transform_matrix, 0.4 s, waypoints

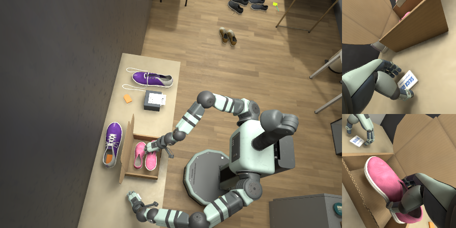R 575 50 1026, -1 0 -100, 96 28 -1, 43, tips 12 11 104, 17 69 106, 3 64 105, -10 61 102. L 625 317 930, 0 1 -100, -70 71 0, 56, tips 13 -5 105, 17 -73 105, 3 -74 105, -11 -74 102. Base. Camera 539 381 2364, -3 -40 -91, -99 -13 9
right matrix: -0.275 0.961 -0.007 0.575 0.961 0.275 -0.004 0.050 -0.002 -0.007 -1.000 1.026; gripper: 0.043; thumb: 0.012 0.011 0.104; index: 0.017 0.069 0.106; middle: 0.003 0.064 0.105; ring: -0.010 0.061 0.102
left matrix: -0.714 -0.700 0.004 0.625 -0.700 0.714 0.006 0.317 -0.007 0.001 -1.000 0.930; gripper: 0.056; thumb: 0.013 -0.005 0.105; index: 0.017 -0.073 0.105; middle: 0.003 -0.074 0.105; ring: -0.011 -0.074 0.102
base: 0.000 0.000 0.000

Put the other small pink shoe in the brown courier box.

right matrix: -0.266 0.964 -0.006 0.577 0.964 0.266 -0.004 0.048 -0.002 -0.006 -1.000 0.959; gripper: 0.028; thumb: 0.014 0.031 0.101; index: 0.017 0.057 0.104; middle: 0.003 0.056 0.103
left matrix: -0.714 -0.700 0.004 0.626 -0.700 0.714 0.006 0.317 -0.007 0.002 -1.000 0.929
